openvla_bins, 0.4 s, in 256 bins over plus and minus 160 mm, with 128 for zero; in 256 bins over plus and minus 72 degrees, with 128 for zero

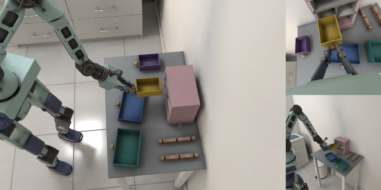R -59 -34 1303, 62 30 73, 11 89 -45, 19. Base. Camera 2073, -1 -44 -90

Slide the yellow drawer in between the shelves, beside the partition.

134 129 126 128 128 129 21 128 128 128
